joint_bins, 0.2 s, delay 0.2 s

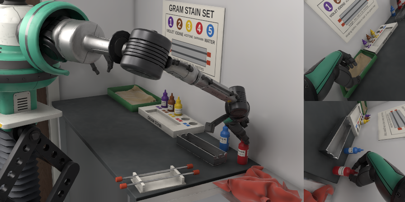R joints 37 93 -64 86 151 -30 -124, 460 -537 933, 50 -27 -82, 47 88 0, 6, tips 15 31 124, 16 60 125, 7 44 67, -9 40 59, -21 40 53. L joints 23 39 -8 105 68 -71 -27, 517 211 1016, 16 -18 -97, -67 70 -24, 34, tips 15 -23 124, 21 -72 125, 4 -72 125, -13 -72 122, -27 -74 109. Torso joints 334. Base. Camera -574 -1107 1422, 70 65 -31, 69 -73 1

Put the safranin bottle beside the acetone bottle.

129 136 130 136 127 127 133 0 128 128 128 128 128 128 128 128 127 127 129 128 128 128 128 128 128 128 128 128 128 128 90 128 128 128 128 128 128 128 128 128 128 128 128 128 128 128 128 128 128 128
